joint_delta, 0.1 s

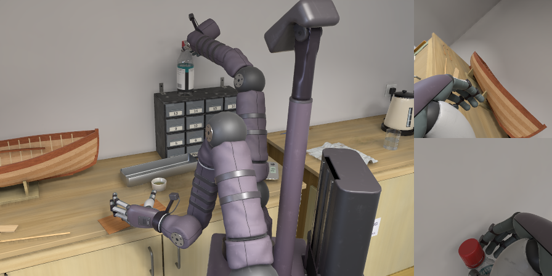R joints 17 -1 -31 68 -43 38 102, 355 -843 512, 74 -42 -53, -50 -87 0, 32, tips 17 33 140, 24 76 145, 4 84 140, -13 84 136, -27 88 120. L joints -77 51 -17 134 35 -76 82, 438 -215 143, 40 -91 -2, -91 -40 -5, 112, tips 15 21 139, 21 -106 141, 4 -105 140, -12 -106 136, -28 -108 120. Torso joints 489. Camera 115 851 806, 8 -92 -39, -100 -9 1

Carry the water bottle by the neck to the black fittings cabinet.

R500500500500500500500521t500481500i499511497m500511500r500511500l500510500 L500500500500500500500501t500501500i500500500m500500500r500500500l500500500
